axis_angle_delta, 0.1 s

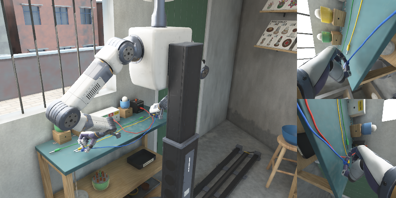R 303 -310 36, 21 -57 -79, 94 35 0, 3, tips 18 33 107, 21 55 110, 7 45 62, -10 43 55, -22 42 51. L 299 309 36, 13 60 -79, -98 21 0, 3, tips 18 -33 106, 18 -58 108, 7 -45 62, -10 -43 56, -22 -42 50. Base. Camera -660 855 711, 63 -70 -34, -74 -67 1

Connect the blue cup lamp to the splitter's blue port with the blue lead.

right position: 1.7 1.0 1.1; rotation: 0.00 0.00 1.00 8.5; gripper: 0.0; thumb: 0.1 0.9 -0.5; index: 0.0 -1.2 -0.7; middle: 0.0 -0.1 0.1; ring: 0.0 0.0 0.0; little: 0.0 0.0 0.0
left position: 1.8 -2.8 1.1; rotation: -0.03 0.06 -1.00 10.0; gripper: 0.0; thumb: 0.0 -0.6 -0.4; index: 0.1 0.8 -0.5; middle: 0.0 0.0 0.0; ring: 0.0 0.0 0.0; little: 0.1 0.0 0.1
base: 0.0 0.0 0.0
